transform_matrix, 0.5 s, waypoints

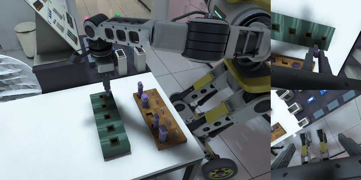R 388 -111 331, 0 0 -100, 0 -100 0, 110. L 534 215 107, -1 0 -100, 30 -95 0, 14. Base. Camera 440 732 541, -1 -75 -67, -100 2 -1
right matrix: 1.000 -0.002 0.001 0.388 -0.002 -1.000 0.000 -0.111 0.001 0.000 -1.000 0.331; gripper: 0.110
left matrix: 0.954 0.298 -0.006 0.534 0.298 -0.954 -0.001 0.215 -0.006 -0.001 -1.000 0.107; gripper: 0.014
base: 0.000 0.000 0.000

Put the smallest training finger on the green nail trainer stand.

right matrix: 1.000 -0.001 -0.001 0.387 -0.001 -1.000 0.001 -0.112 -0.001 -0.001 -1.000 0.331
left matrix: 0.956 0.293 0.000 0.562 0.293 -0.956 0.003 0.202 0.001 -0.003 -1.000 0.095; gripper: 0.000
